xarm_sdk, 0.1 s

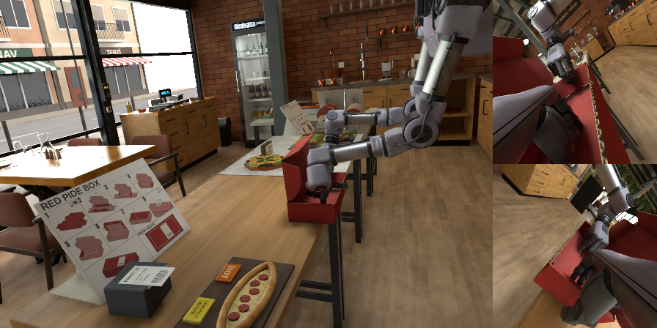R 429 -120 851, 14 1 -99, 4 100 2, 47, tips 15 17 125, 23 79 125, 5 78 126, -11 40 67, -27 37 60. L 437 68 814, 7 -30 -95, -19 93 -31, 0, tips 22 -44 80, 21 -51 126, 5 -44 75, -11 -40 66, -27 -37 59. Base. Camera 255 1302 1339, 34 -90 -27, -94 -32 -11
right.set_servo_cartesian([429.5, -120.2, 850.9, 178.8, 7.9, 177.3])
right.set_gripper_position(414)
right.move_thumb(15.0, 16.5, 124.6)
right.move_index(23.4, 78.7, 125.1)
right.move_middle(5.0, 77.9, 125.7)
right.move_ring(-11.3, 40.1, 66.6)
right.move_little(-27.0, 37.5, 59.5)
left.set_servo_cartesian([436.7, 67.8, 813.7, -162.1, 0.2, -168.2])
left.set_gripper_position(0)
left.move_thumb(21.5, -43.6, 80.4)
left.move_index(20.7, -51.0, 125.7)
left.move_middle(5.0, -43.6, 74.6)
left.move_ring(-11.3, -40.4, 66.1)
left.move_little(-27.0, -37.5, 59.3)
base.move(0.0, 0.0, 0.0)

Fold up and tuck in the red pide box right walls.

right.set_servo_cartesian([428.0, -124.4, 846.8, 179.4, 7.1, 177.3])
right.set_gripper_position(376)
right.move_thumb(15.0, 21.5, 124.7)
right.move_index(23.4, 79.7, 125.1)
right.move_middle(5.0, 76.9, 125.7)
right.move_ring(-11.3, 40.8, 66.2)
right.move_little(-27.0, 37.5, 59.6)
left.set_servo_cartesian([428.8, 64.8, 798.7, -163.0, 0.1, -168.2])
left.move_thumb(21.5, -43.7, 80.0)
left.move_index(21.7, -58.0, 126.7)
left.move_middle(5.0, -43.6, 74.5)
left.move_ring(-11.3, -40.4, 65.9)
left.move_little(-27.0, -37.5, 59.2)
base.move(0.0, -0.1, 0.0)
